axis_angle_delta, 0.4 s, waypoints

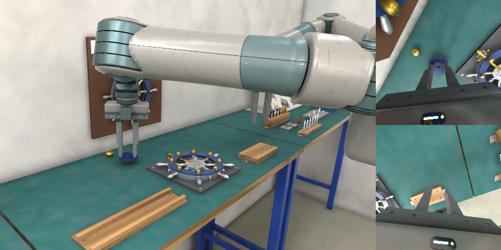R 498 -181 891, 0 0 -100, -47 -88 0, 40. L 695 288 817, 0 0 -100, -67 -74 0, 33. Base. Camera -37 809 1186, 65 -71 -29, -73 -68 4

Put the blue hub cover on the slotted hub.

right position: 0.0 0.0 0.0
left position: -4.6 -3.1 4.7; gripper: 0.0
base: 0.0 0.0 0.0
